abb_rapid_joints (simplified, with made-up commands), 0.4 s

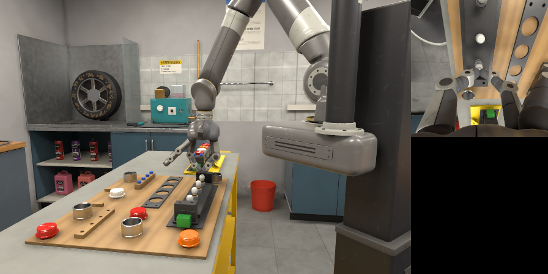R joints -6 28 16 128 -22 26 -20, 456 156 106, 4 4 -100, 67 74 6, 0, tips 0 -11 176, 30 125 157, 0 9 178, -30 125 157. Torso joints 859. Base. Camera -387 689 369, 83 -54 -15, -55 -84 -1
MoveAbsJ [-5.7,27.9,16.4,128.2,-22.3,26.4,-20.1], v10, fine, tool0;
g_MoveTo 0.0;
Set_thumb [0.0,-11.4,176.0];
Set_index [30.3,124.8,156.7];
Set_middle [0.0,9.0,178.3];
Set_ring [-30.3,124.7,156.9];
Set_torso [859.3];
Set_base [0.0,0.0,0.0];

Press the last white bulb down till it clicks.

MoveAbsJ [-6.3,28.8,15.8,128.0,-22.5,25.5,-19.3], v20, fine, tool0;
Set_thumb [0.0,-2.0,171.1];
Set_index [30.3,113.1,166.2];
Set_middle [0.0,-5.1,171.2];
Set_ring [-30.3,112.8,166.3];
